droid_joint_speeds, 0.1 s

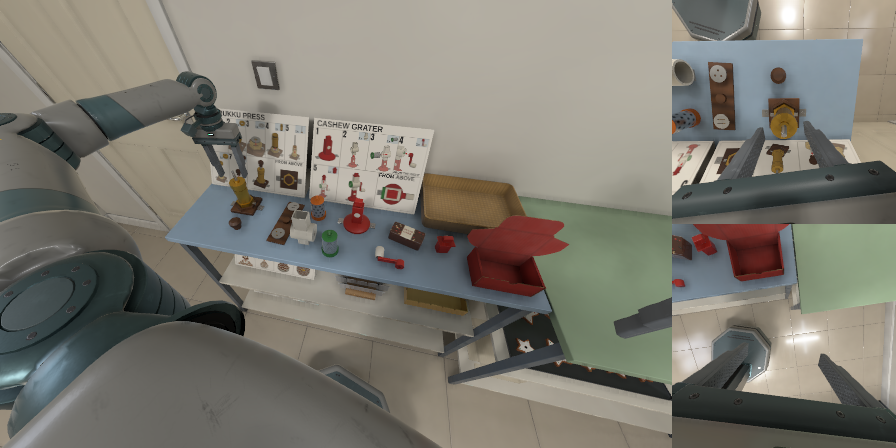R joints 86 72 -65 132 -76 107 -118, 416 -369 282, 0 0 -100, 0 -100 0, 128. L joints 88 82 -89 89 90 -89 -148, 504 650 164, 0 0 -100, -41 91 0, 71. Torso joints 740. Base. Head 29 50. Camera 122 38 641, 56 31 -77, 48 -88 0

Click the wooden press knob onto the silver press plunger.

[0.01, 0.00, 0.00, 0.01, 0.01, 0.00, 0.01, 0.00, -0.11, 0.53, 0.07, 0.93, 0.04, 0.06, 1.25, 0.45, -0.001, 0.000, 0.000, 0.00, 0.00, 0.00]
